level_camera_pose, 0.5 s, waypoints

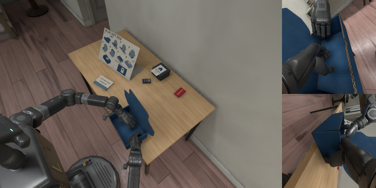R -24 1064 351, 48 76 44, -63 -5 78, 10, tips 17 34 123, 23 60 123, 3 59 125, -12 59 121, -28 61 109. L -114 1073 462, 5 100 4, -79 1 61, 39, tips 15 -20 124, 21 -74 125, 4 -74 125, -13 -74 122, -28 -76 110. Base. Camera 1091, -1 83 56, 100 1 0
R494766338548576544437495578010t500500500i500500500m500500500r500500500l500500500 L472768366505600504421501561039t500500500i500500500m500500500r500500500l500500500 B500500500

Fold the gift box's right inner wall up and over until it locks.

R495769337549574546436495576027t499491501i498507502m500508501r500509501l500509500 L471773365505600502421503561024t502494500i500501500
